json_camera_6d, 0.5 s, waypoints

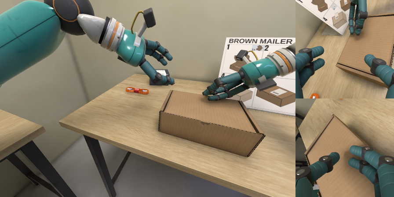R 202 -16 351, -68 42 60, 72 23 65, 15, tips 0 -17 145, 12 17 146, -12 13 145. L 56 -83 310, 81 29 51, 3 84 -54, 68, tips 0 42 145, 12 -42 146, -12 -42 146. Base. Head 20 30. Camera 270, 0 -87 -50
{"right": {"position": [0.202, -0.016, 0.351], "rotation": [-0.136, -0.877, 0.460, 0.720, 0.232, 0.654], "gripper": 0.015, "thumb": [0.000, -0.017, 0.145], "index": [0.012, 0.017, 0.146], "middle": [-0.012, 0.013, 0.145]}, "left": {"position": [0.056, -0.083, 0.310], "rotation": [0.587, -0.451, -0.672, 0.031, 0.843, -0.538], "gripper": 0.068, "thumb": [0.000, 0.042, 0.145], "index": [0.012, -0.042, 0.146], "middle": [-0.012, -0.042, 0.146]}, "base": [0.000, 0.000, 0.000], "head": [0.347, 0.522]}

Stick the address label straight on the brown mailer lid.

{"right": {"position": [0.257, -0.037, 0.318], "rotation": [-0.034, -0.884, 0.466, 0.772, 0.273, 0.574], "gripper": 0.013, "thumb": [0.000, -0.015, 0.145], "index": [0.012, 0.015, 0.146], "middle": [-0.012, 0.015, 0.146]}, "left": {"position": [0.058, -0.132, 0.411], "rotation": [0.814, -0.243, -0.528, 0.112, 0.957, -0.268], "gripper": 0.038, "thumb": [0.000, 0.027, 0.145], "index": [0.012, -0.028, 0.146], "middle": [-0.012, -0.027, 0.146]}, "base": [0.000, 0.000, 0.000], "head": [0.346, 0.522]}
